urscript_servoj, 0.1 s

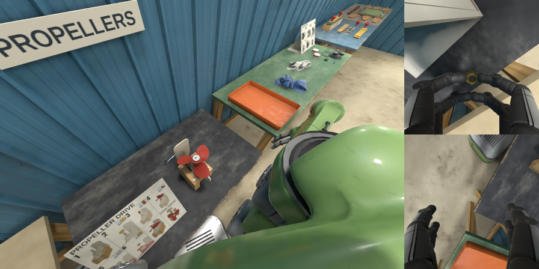R joints 66 -18 81 55 105 165 -9, 246 -564 338, 0 0 -100, 67 74 0, 126, tips 18 -74 147, 18 74 147, -18 74 147, -18 -74 147. L joints 75 -13 19 78 149 101 52, 164 505 35, 0 1 -100, -93 37 0, 14, tips 18 15 130, 18 -15 130, -18 -6 129, -18 6 129. Torso joints 814. Base. Camera 98 -31 931, 54 -24 -81, -40 -92 0
servoj([1.1447, -0.3070, 1.4110, 0.9638, 1.8275, 2.8789, -0.1496]) # right
rq_move(0) # right
set_thumb([0.018, -0.074, 0.147]) # right
set_index([0.018, 0.074, 0.147]) # right
set_middle([-0.018, 0.074, 0.147]) # right
set_ring([-0.018, -0.074, 0.147]) # right
servoj([1.3046, -0.2211, 0.3322, 1.3592, 2.5936, 1.7656, 0.9119]) # left
rq_move(227) # left
set_thumb([0.018, 0.015, 0.130]) # left
set_index([0.018, -0.015, 0.130]) # left
set_middle([-0.018, -0.006, 0.129]) # left
set_ring([-0.018, 0.006, 0.129]) # left
set_torso([0.814])
set_base([0.000, 0.000, 0.0000])

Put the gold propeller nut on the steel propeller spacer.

servoj([1.1436, -0.3084, 1.4125, 0.9637, 1.8266, 2.8795, -0.1493]) # right
servoj([1.2329, -0.1224, 0.3490, 1.2914, 2.5561, 1.8427, 0.9217]) # left
rq_move(255) # left
set_thumb([0.018, 0.010, 0.127]) # left
set_index([0.018, -0.006, 0.126]) # left
set_middle([-0.018, 0.000, 0.126]) # left
set_ring([-0.018, 0.000, 0.126]) # left
